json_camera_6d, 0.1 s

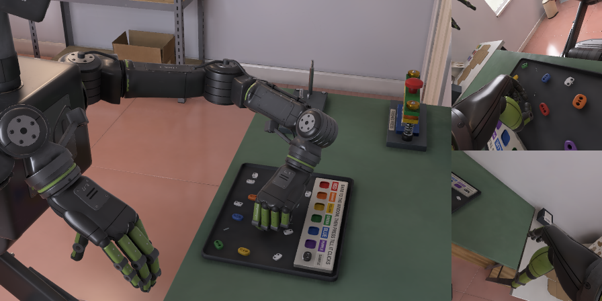R -154 155 861, 0 86 51, 94 17 -28, 96, tips 15 -12 123, 21 106 124, 4 106 125, -13 107 122, -28 104 102. L 93 157 1261, -1 87 50, 70 -35 62, 0, tips 17 -37 107, 19 -56 107, 7 -43 74, -10 -40 66, -22 -39 60. Base. Camera 789, 0 -86 -52
{"right": {"position": [-0.154, 0.155, 0.861], "rotation": [0.330, -0.485, 0.810, 0.944, 0.170, -0.283], "gripper": 0.096, "thumb": [0.015, -0.012, 0.123], "index": [0.021, 0.106, 0.124], "middle": [0.004, 0.106, 0.125], "ring": [-0.013, 0.107, 0.122], "little": [-0.028, 0.104, 0.102]}, "left": {"position": [0.093, 0.157, 1.261], "rotation": [-0.712, -0.358, 0.604, 0.702, -0.350, 0.620], "gripper": 0.000, "thumb": [0.017, -0.037, 0.107], "index": [0.019, -0.056, 0.107], "middle": [0.007, -0.043, 0.074], "ring": [-0.010, -0.040, 0.066], "little": [-0.022, -0.039, 0.060]}, "base": [0.000, 0.000, 0.000]}

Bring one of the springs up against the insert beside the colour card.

{"right": {"position": [-0.154, 0.155, 0.861], "rotation": [0.330, -0.485, 0.810, 0.944, 0.168, -0.284], "gripper": 0.096, "thumb": [0.015, -0.012, 0.123], "index": [0.021, 0.106, 0.124], "middle": [0.004, 0.106, 0.125], "ring": [-0.013, 0.107, 0.122], "little": [-0.028, 0.104, 0.102]}, "left": {"position": [0.093, 0.149, 1.255], "rotation": [-0.712, -0.358, 0.604, 0.702, -0.349, 0.621], "gripper": 0.000, "thumb": [0.017, -0.036, 0.107], "index": [0.019, -0.057, 0.108], "middle": [0.006, -0.043, 0.075], "ring": [-0.010, -0.040, 0.067], "little": [-0.021, -0.039, 0.060]}, "base": [0.000, 0.000, 0.000]}
